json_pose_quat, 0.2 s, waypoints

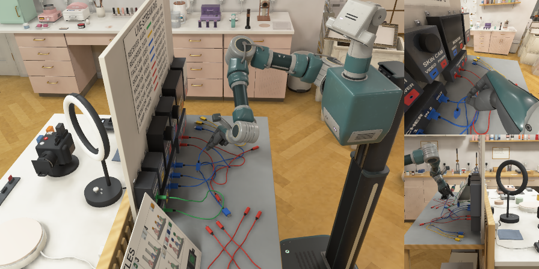R 528 -67 158, 60 -13 -79, -22 -98 0, 0, tips 15 40 125, 17 52 126, 7 45 63, -10 42 56, -22 41 51. Base. Camera 644 990 972, -7 -81 -58, -99 11 -3
{"arm": {"position": [0.528, -0.067, 0.158], "rotation": [0.036, 0.940, -0.104, 0.323], "gripper": 0.000, "thumb": [0.015, 0.040, 0.125], "index": [0.017, 0.052, 0.126], "middle": [0.007, 0.045, 0.063], "ring": [-0.010, 0.042, 0.056], "little": [-0.022, 0.041, 0.051]}, "base": [0.000, 0.000, 0.000]}

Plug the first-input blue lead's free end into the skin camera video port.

{"arm": {"position": [0.515, -0.061, 0.156], "rotation": [0.021, 0.945, -0.049, 0.322], "thumb": [0.017, 0.065, 0.114], "index": [0.021, 0.029, 0.115], "ring": [-0.011, 0.043, 0.056], "little": [-0.021, 0.042, 0.052]}}
